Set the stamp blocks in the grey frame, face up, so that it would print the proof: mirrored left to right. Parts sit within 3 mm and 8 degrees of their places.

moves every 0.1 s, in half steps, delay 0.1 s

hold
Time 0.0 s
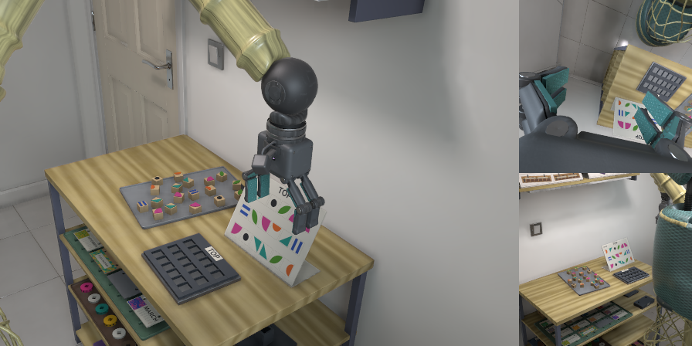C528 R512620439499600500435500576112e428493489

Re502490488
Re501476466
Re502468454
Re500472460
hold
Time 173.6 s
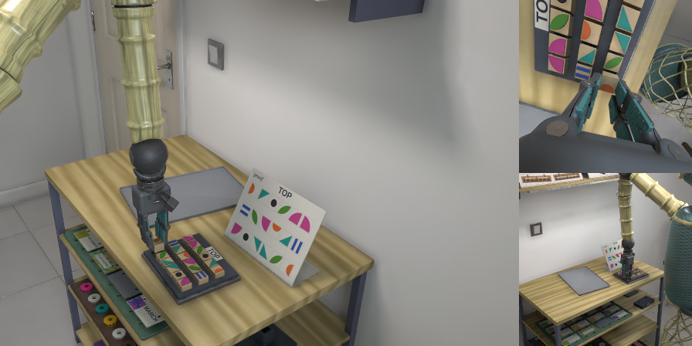C528 R441690513500600501418500443025e428512519

R498516500
R498516500
R500514500
R500512500
hold
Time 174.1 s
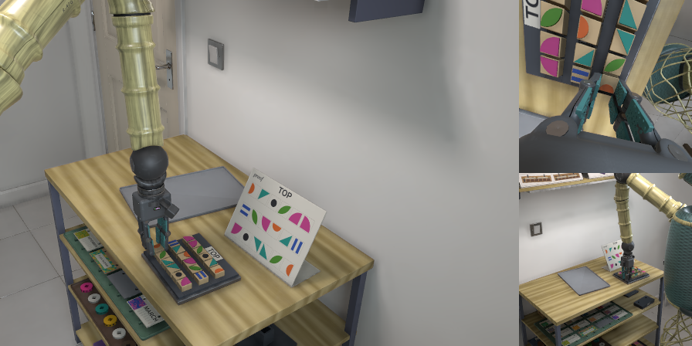C528 R441694513500600500418500443025e426517524

hold
R500500500
hold
hold
hold
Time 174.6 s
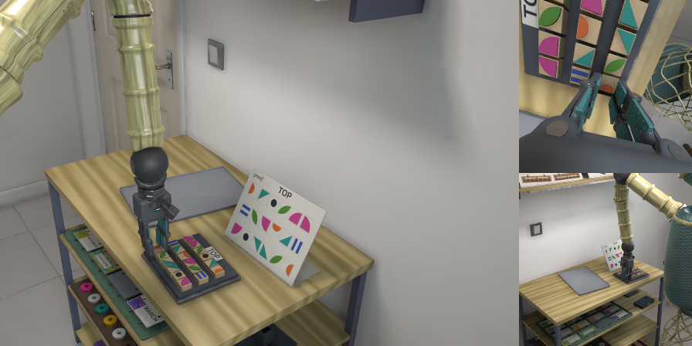C528 R441695513500600500418500443025e425518525

R498498500498500500510
R498498500498500500505
R500498500
R500496500
R500488500
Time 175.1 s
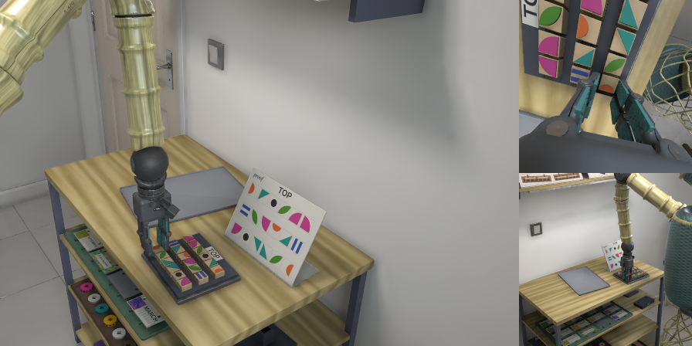C528 R441695513500600500418500443030e427518524

R500480498
R502464498
R506448496
R519434485
R535428473500500500540
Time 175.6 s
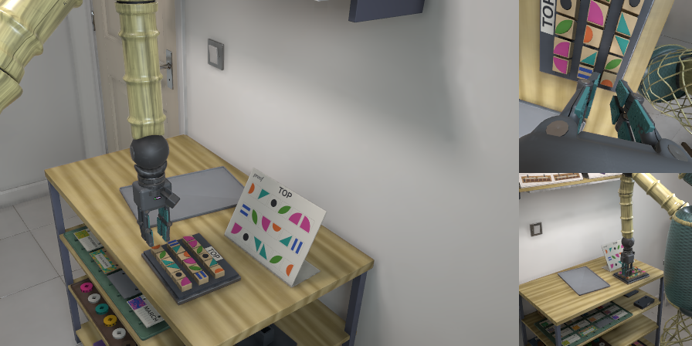C528 R442685512500600500418500443030e431509515

R553428460500500500540
R564430452500500500540e597450320
R568440445500500500540e583466325
R566450445500500500540e568480339
R560468452498500500540e549494374
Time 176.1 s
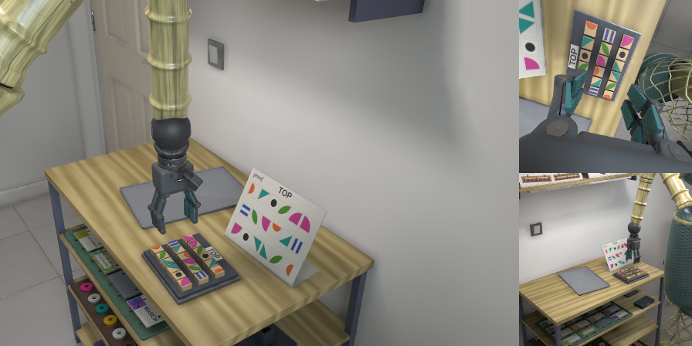C528 R457667500500600501418500443073e455494471

R553484460498500500531e533504415
R541496470e522506445
R529498479e513504469
R518500487e504500488
R508498496e500500498
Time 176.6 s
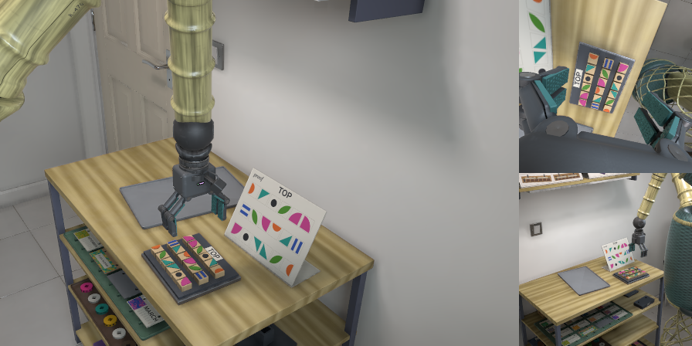C528 R469663491499600500418500443112e465494446

Re498498502
hold
hold
hold
hold
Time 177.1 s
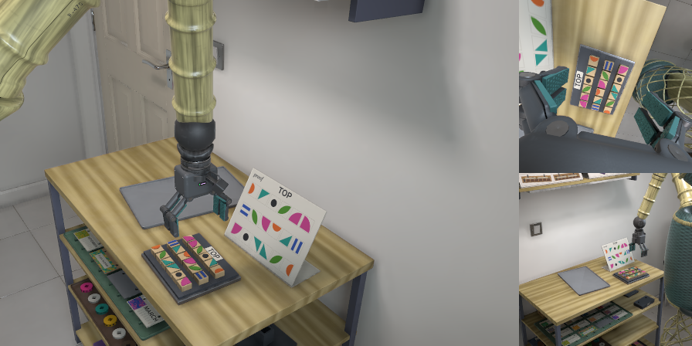C528 R470663491500600500418500443112e465494446

hold
hold
hold
hold
hold
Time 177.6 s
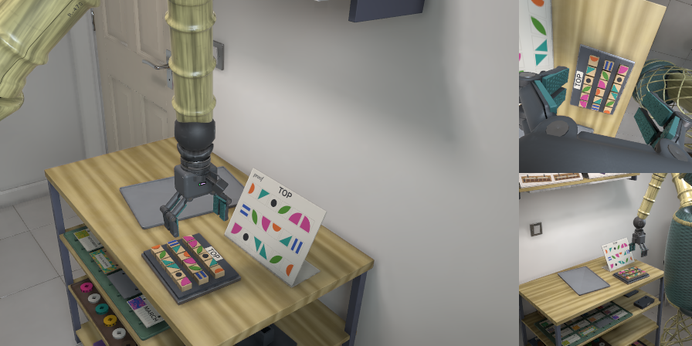C528 R470663491500600500418500443112e465494446

done
